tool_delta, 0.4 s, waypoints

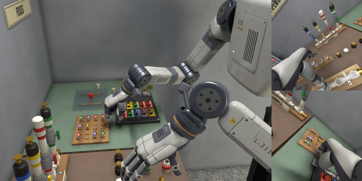R -89 580 862, -1 100 0, -100 -1 -9, 8, tips 14 30 124, 15 62 125, 6 44 73, -10 40 64, -22 41 57. L 38 425 416, 0 100 -1, 99 0 12, 96, tips 15 12 123, 21 -106 124, 4 -106 125, -13 -107 122, -28 -104 102. Base. Camera 629, 0 46 89, 100 0 0

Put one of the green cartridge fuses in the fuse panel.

R549549501500500499501t501500500i499500500m500500501r500500502l500499501 L500500500500500500500 B500500500
